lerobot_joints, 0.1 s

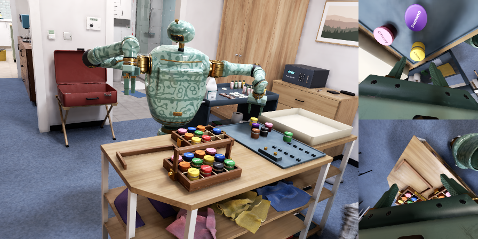R joints 112 65 -79 110 140 -126 18, 471 -331 273, 20 1 -98, -93 31 -19, 110. L joints 98 103 -96 130 128 -127 37, 252 481 103, -24 18 -95, -59 -81 0, 60. Torso joints 296. Base. Camera 1723 -439 617, -90 26 -35, 24 97 10
{"right_j1.pos": 112.1, "right_j2.pos": 65.3, "right_j3.pos": -79.3, "right_j4.pos": 110.1, "right_j5.pos": 139.8, "right_j6.pos": -125.8, "right_j7.pos": 17.8, "right_grip.pos": 100, "left_j1.pos": 97.9, "left_j2.pos": 102.7, "left_j3.pos": -96.3, "left_j4.pos": 130.4, "left_j5.pos": 128.1, "left_j6.pos": -127.0, "left_j7.pos": 37.0, "left_grip.pos": 54, "t1.pos": 296.4, "forward.pos": 0.0, "left.pos": 0.0, "turn_left.pos": 0.0}

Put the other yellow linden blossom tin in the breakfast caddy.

{"right_j1.pos": 112.1, "right_j2.pos": 65.3, "right_j3.pos": -79.3, "right_j4.pos": 110.1, "right_j5.pos": 139.7, "right_j6.pos": -125.8, "right_j7.pos": 17.8, "right_grip.pos": 100, "left_j1.pos": 98.1, "left_j2.pos": 103.8, "left_j3.pos": -96.7, "left_j4.pos": 130.0, "left_j5.pos": 126.6, "left_j6.pos": -126.6, "left_j7.pos": 33.3, "left_grip.pos": 55, "t1.pos": 296.7, "forward.pos": 0.0, "left.pos": 0.0, "turn_left.pos": 0.0}
